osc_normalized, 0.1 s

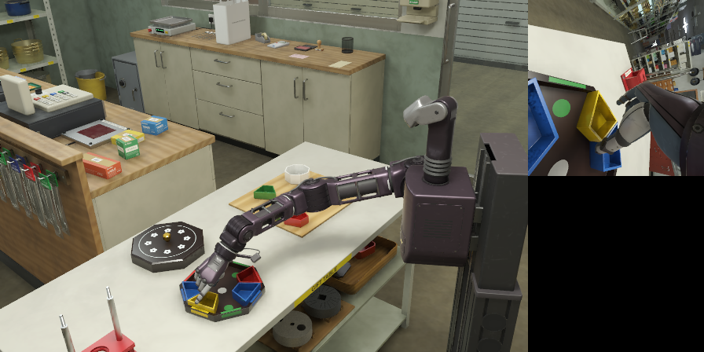R 648 141 62, 41 -9 -91, 29 95 4, 50, tips 12 -3 105, 12 82 106, 5 36 59, -9 34 51, -19 34 47. Base. Camera 220 1241 1013, 19 -87 -46, -98 -19 -5

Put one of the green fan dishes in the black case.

[-0.021, -0.069, 0.058, -0.007, -0.009, -0.002, -0.23, 0.000, 0.000, 0.000, 0.000, 0.000, 0.000, 0.000, 0.001, 0.007, 0.000, 0.000, 0.000, 0.000, 0.000, 0.008, 0.000, 0.000, 0.000]
